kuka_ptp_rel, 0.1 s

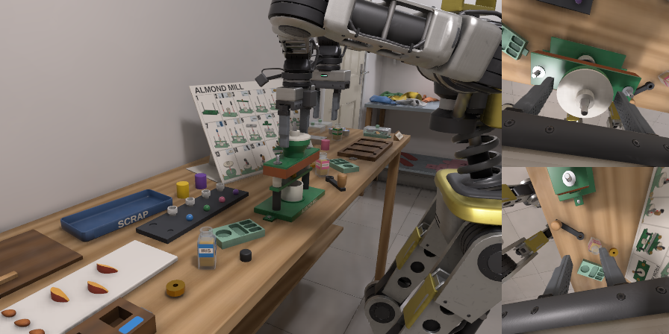R joints 104 48 -95 130 -79 89 8, 321 -147 1016, 0 0 -100, 96 -28 0, 42. L joints 107 21 -105 108 -78 78 68, 374 35 988, 0 1 -100, -27 -96 -1, 93. Torso joints 425. Base. Camera 231 891 1193, 27 -91 -31, -96 -28 0

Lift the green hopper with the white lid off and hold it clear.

L: PTP_REL {A1 -0.14, A2 0.23, A3 -0.03, A4 0.19, A5 -0.20, A6 -0.25, A7 -0.06}
